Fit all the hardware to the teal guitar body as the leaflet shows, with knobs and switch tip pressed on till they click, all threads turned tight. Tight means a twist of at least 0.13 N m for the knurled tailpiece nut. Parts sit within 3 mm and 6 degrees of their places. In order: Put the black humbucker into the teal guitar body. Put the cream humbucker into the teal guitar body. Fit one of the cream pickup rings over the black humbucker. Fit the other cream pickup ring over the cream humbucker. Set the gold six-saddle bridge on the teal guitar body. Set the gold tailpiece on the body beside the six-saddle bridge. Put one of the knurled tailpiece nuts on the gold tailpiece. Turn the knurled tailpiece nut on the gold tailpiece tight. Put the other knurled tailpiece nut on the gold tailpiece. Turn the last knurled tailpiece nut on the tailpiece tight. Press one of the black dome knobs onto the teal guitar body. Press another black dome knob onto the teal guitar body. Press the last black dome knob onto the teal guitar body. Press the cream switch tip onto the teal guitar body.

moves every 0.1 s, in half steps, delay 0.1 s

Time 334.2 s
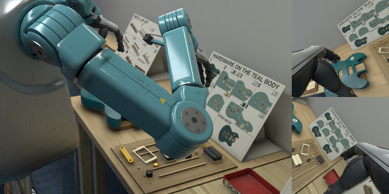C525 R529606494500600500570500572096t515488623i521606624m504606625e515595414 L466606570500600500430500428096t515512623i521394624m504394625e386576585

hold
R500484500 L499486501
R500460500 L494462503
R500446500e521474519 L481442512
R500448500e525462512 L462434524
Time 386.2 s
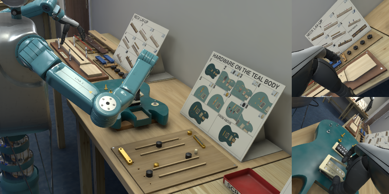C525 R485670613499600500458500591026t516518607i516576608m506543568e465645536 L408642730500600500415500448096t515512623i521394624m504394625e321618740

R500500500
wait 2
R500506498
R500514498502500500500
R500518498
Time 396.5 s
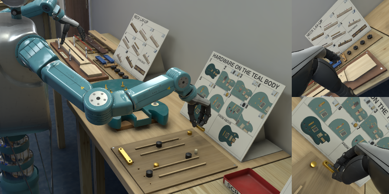C525 R545666565501600499586500550008t515534625i524556626m506557625e462633521 L408642730500600500415500448096t515512623i521394624m504394625e321618740

R438458562500462500500
R432476569502460502500
R431488573502460502500
R429496573500462502500
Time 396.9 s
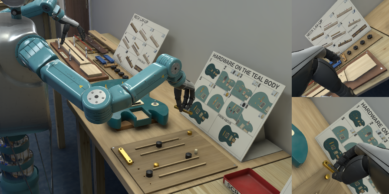C525 R533660577501600500571499570008t515534625i524556626m506557625e461632520 L408642730500600500415500448096t515512623i521394624m504394625e321618740

R429500573500462502500
R429500573500462502500
R429500573502462500500
R431500573502462500500
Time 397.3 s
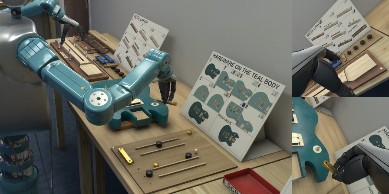C525 R518660593501600499549500587008t515534625i524556626m506557625e462635522 L408642730500600500415500448096t515512623i521394624m504394625e321618740

R431500573500462502500
R431500571500462502500
R429498571500462500500
R429498573500462500500
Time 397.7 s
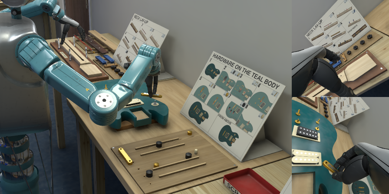C525 R502660611501600500519500598008t515534625i524556626m506557625e465640531 L408642730500600500415500448096t515512623i521394624m504394625e321618740

R431500573500460502500
R431500573500460502500
R431500571500462500500
R429500571502462500500
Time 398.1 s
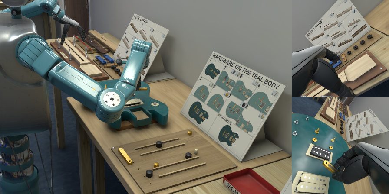C525 R487660627501600500490500600008t515534625i524556626m506557625e469644544 L408642730500600500415500448096t515512623i521394624m504394625e321618740

R429502571502462500500
R434504566500464500500
R442508562500468502500
R455518545500476502500
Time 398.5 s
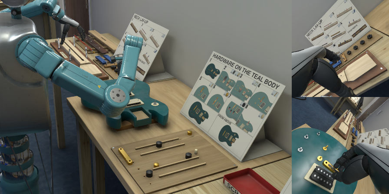C525 R473661642501600500464500593008t515534625i524556626m506557625e471646559 L408642730500600500415500448096t515512623i521394624m504394625e321618740

R474530526500486500500
R491528509500492500500
R498514502
hold
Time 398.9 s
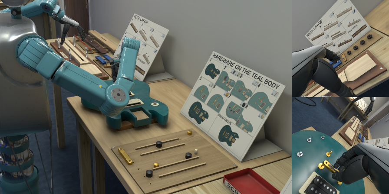C525 R470666645501600500457500590008t515534625i524556626m506557625e470648562 L408642730500600500415500448096t515512623i521394624m504394625e321618740

hold
hold
R500506500502500502500
R500512500502500504500
R500516500
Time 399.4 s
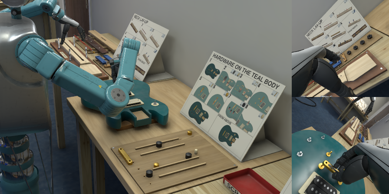C525 R470667645500600501457499590008t515534625i524556626m506557625e470649561 L408642730500600500415500448096t515512623i521394624m504394625e321618740

R500514500t501517494
R500508500
hold
hold
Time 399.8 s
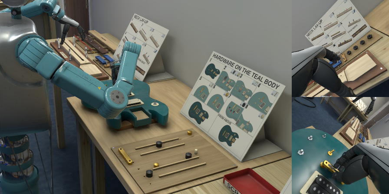C525 R470669645499600501457498590008t515534625i524556626m506557625e469650561 L408642730500600500415500448096t515512623i521394624m504394625e321618740

R500508500
R500514500
R500512500
hold
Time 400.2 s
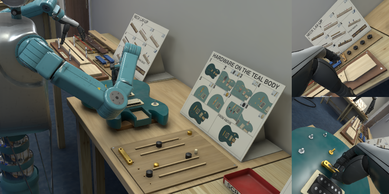C525 R470671645499600501457498590008t515534625i524556626m506557625e469651561 L408642730500600500415500448096t515512623i521394624m504394625e321618740

hold
Rt500509498i499496499m500496499
Rt500501500i500500501m500499500
Rt500499500i500501500m500501500
Rt500499500i500502500m500502500
Rt500498499i500502499m500502499
R500500500t500498500i500503500m500503500
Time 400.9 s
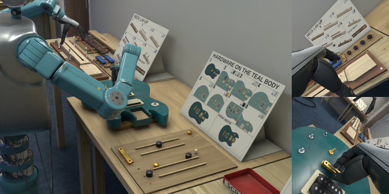C525 R470671645499600501457499590012t514531625i524558626m507559626e469651561 L408642730500600500415500448096t515512623i521394624m504394625e321618740

Rt500496500i500506500m500505500
Rt501498500i500505500
Rt501500500
hold
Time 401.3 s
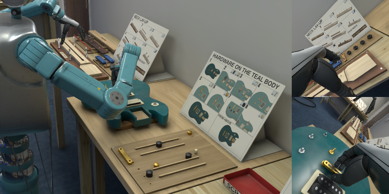C525 R470671645499600501457498590020t515529625i524564626m507564626e469651561 L408642730500600500415500448096t515512623i521394624m504394625e321618740

hold
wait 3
R500474498500502500500t500496500i500504500m500505500
R501450492500508500500t500495500i500505500
R506446464500520500500
